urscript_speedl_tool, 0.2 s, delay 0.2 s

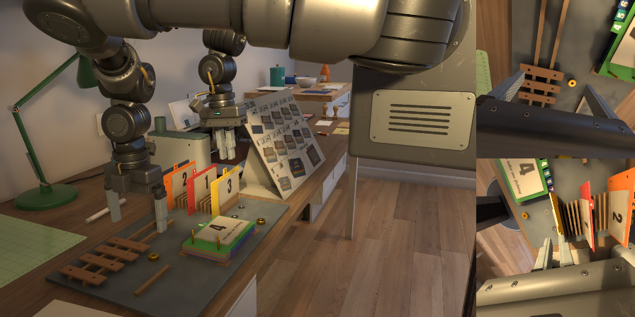R -33 262 907, 8 99 -7, -89 10 45, 13. L -215 343 709, 0 100 0, 90 0 -43, 110. Base. Camera 422, -1 29 96, 100 2 0

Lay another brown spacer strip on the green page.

speedl(in_tool([0.000, 0.001, 0.004, -0.07, -0.02, -0.02]), a=5) # right
rq_move(225) # right
speedl(in_tool([-0.007, -0.021, 0.016, 0.00, 0.00, 0.00]), a=5) # left
rq_move(0) # left
set_base([0.000, 0.000, 0.00])
